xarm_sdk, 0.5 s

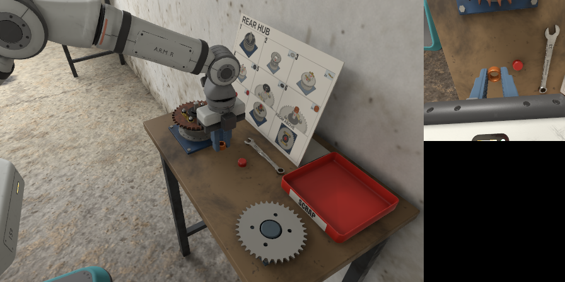R 714 -42 88, -1 1 -100, 99 14 -1, 21. Base. Camera 498 -594 605, 25 72 -65, 93 -36 -4
arm.set_servo_cartesian([714.4, -41.7, 87.6, -179.4, -0.4, 98.0])
arm.set_gripper_position(164)
base.move(0.0, 0.0, 0.0)

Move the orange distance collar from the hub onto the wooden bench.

arm.set_servo_cartesian([714.9, -60.1, 15.2, -180.0, 0.0, 98.1])
arm.set_gripper_position(272)
base.move(-0.1, 0.0, 0.0)
